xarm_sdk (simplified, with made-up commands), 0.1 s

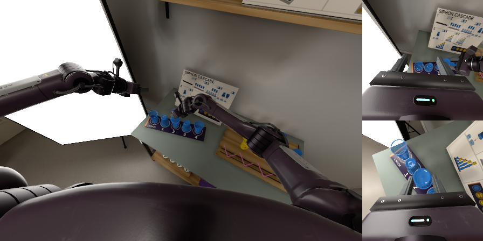R 610 88 935, 38 41 -83, 73 -68 0, 48. L 598 269 1145, 71 -23 -66, -30 -95 1, 77. Base. Camera 128 9 1563, 56 5 -83, 9 -100 0
right.set_servo_cartesian([609.5, 87.7, 935.4, -179.9, -34.3, 46.8])
right.set_gripper_position(368)
left.set_servo_cartesian([597.9, 268.5, 1144.7, 179.4, -48.3, -17.0])
left.set_gripper_position(598)
base.move(0.0, 0.0, 0.0)

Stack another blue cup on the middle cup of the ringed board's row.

right.set_servo_cartesian([609.9, 87.6, 931.4, -179.9, -34.4, 46.8])
right.set_gripper_position(364)
base.move(0.0, -0.2, 0.0)
